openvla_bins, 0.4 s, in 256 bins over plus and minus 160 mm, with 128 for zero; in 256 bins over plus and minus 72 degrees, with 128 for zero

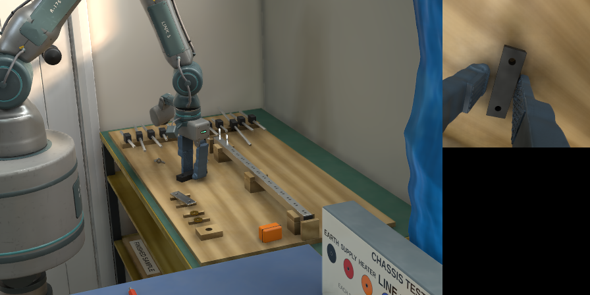R -84 60 1897, -1 92 38, -67 -29 69, 32. Base. Camera 707, -5 -94 -33

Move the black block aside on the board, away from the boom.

127 129 128 128 128 128 35 128 128 128
